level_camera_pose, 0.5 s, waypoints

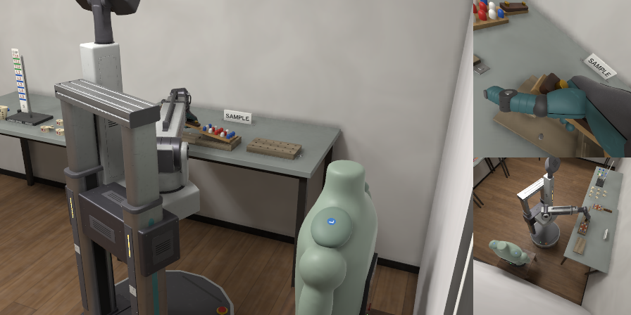R -247 862 2285, -13 99 -10, 39 14 91, 13, tips 105 1 80, 19 30 87, 5 28 80, -8 23 79, -32 111 91. Base. Camera 1673, 1 40 92, 100 -2 0
R438716821487599490539514591013t500500500i500500500m500500500r500500500l500500500 B500500500

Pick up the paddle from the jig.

R438716821488599490539514591022t449493533i500501488m500501493r498497486l497465516
